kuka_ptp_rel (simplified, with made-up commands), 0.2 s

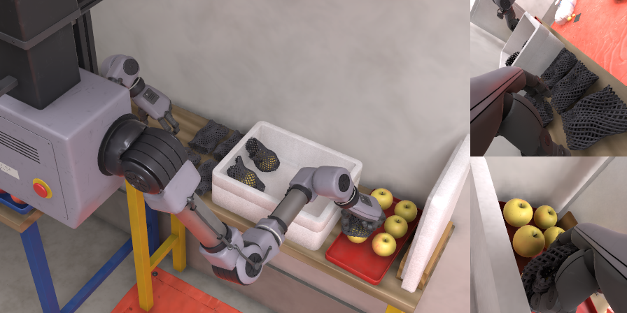R joints 11 24 84 -4 -70 49, 518 -511 58, 0 0 -100, 67 -74 0, 55, tips 15 12 124, 24 82 125, 5 81 125, -11 40 66, -27 37 59. L joints 16 -7 104 31 -103 -82, 500 129 102, 26 0 -97, 0 100 0, 82, tips 15 2 124, 25 -95 125, 5 -95 125, -11 -40 66, -27 -37 59. Torso joints 518. Base. Camera -650 -794 1376, 63 36 -69, 53 -85 3

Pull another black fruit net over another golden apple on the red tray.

R: PTP_REL {A1 0.02, A2 -0.33, A3 -1.44, A4 -0.38, A5 1.42, A6 0.14}
R: GRIP(42.3)
R: SET_thumb({thumb_x -0.3, thumb_y 6.7, thumb_z 0.0})
R: SET_index({index_x -0.3, index_y -3.6, index_z 0.3})
R: SET_middle({middle_x 0.0, middle_y -1.8, middle_z -0.1})
L: GRIP(81.4)
